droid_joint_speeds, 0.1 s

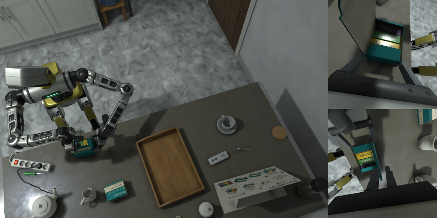R joints 92 8 -80 85 84 -100 -8, 455 24 200, 12 -1 -99, 99 -11 12, 18. L joints 65 55 -80 104 108 -59 -60, 409 119 62, -8 -64 -77, -99 12 0, 100. Torso joints 336. Base. Camera 1165 413 1784, -42 13 -90, 37 93 -4

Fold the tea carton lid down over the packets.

[-0.06, 0.04, -0.03, 0.07, -0.03, 0.04, 0.02, 0.83, 0.00, -0.01, 0.00, -0.01, 0.00, 0.00, -0.01, 0.13, 0.000, 0.000, 0.000, 0.00]
